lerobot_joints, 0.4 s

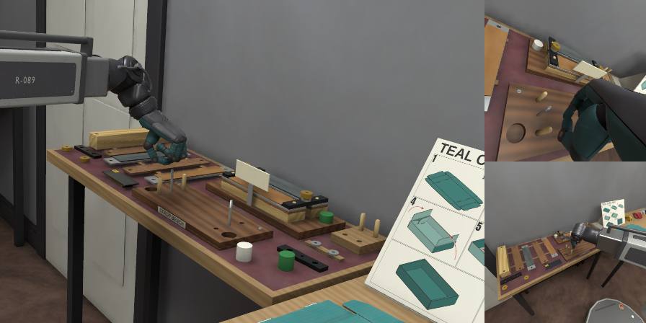R joints -42 85 63 -32 -71 67, 549 340 86, -5 -2 -100, 95 -32 -5, 0, tips 16 43 101, 20 52 102, 7 33 70, -8 29 65, -17 31 57. Torso joints 664. Base. Camera 149 -1017 527, 38 88 -28, 92 -37 9
{"j1.pos": -42.2, "j2.pos": 84.5, "j3.pos": 63.5, "j4.pos": -32.4, "j5.pos": -70.8, "j6.pos": 67.4, "grip.pos": 0, "thumb_x.pos": 16.0, "thumb_y.pos": 42.9, "thumb_z.pos": 101.4, "index_x.pos": 19.9, "index_y.pos": 52.0, "index_z.pos": 102.0, "middle_x.pos": 7.0, "middle_y.pos": 32.5, "middle_z.pos": 70.2, "ring_x.pos": -7.7, "ring_y.pos": 28.9, "ring_z.pos": 64.6, "little_x.pos": -17.2, "little_y.pos": 30.6, "little_z.pos": 57.2, "t1.pos": 664.1, "forward.pos": 0.0, "left.pos": 0.0, "turn_left.pos": 0.0}

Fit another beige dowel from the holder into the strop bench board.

{"j1.pos": -33.9, "j2.pos": 86.6, "j3.pos": 70.0, "j4.pos": -31.0, "j5.pos": -69.2, "j6.pos": 61.1, "grip.pos": 5, "thumb_x.pos": 17.8, "thumb_y.pos": 29.5, "thumb_z.pos": 103.8, "index_x.pos": 17.9, "index_y.pos": 65.0, "index_z.pos": 105.0, "middle_x.pos": 6.1, "middle_y.pos": 34.3, "middle_z.pos": 81.3, "ring_x.pos": -8.4, "ring_y.pos": 30.8, "ring_z.pos": 77.6, "little_x.pos": -18.3, "little_y.pos": 32.4, "little_z.pos": 69.9, "t1.pos": 664.5, "forward.pos": -0.1, "left.pos": -0.1, "turn_left.pos": 0.0}
